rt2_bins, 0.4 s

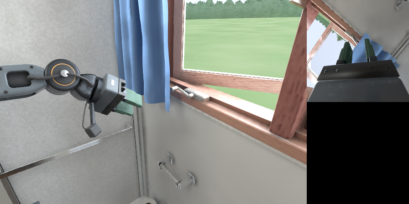R 490 -1 1366, 83 -14 -54, -36 61 -71, 35. Camera 296 -420 1587, 48 77 -43, 84 -54 -3

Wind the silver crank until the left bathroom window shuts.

0 172 126 121 75 90 181 160
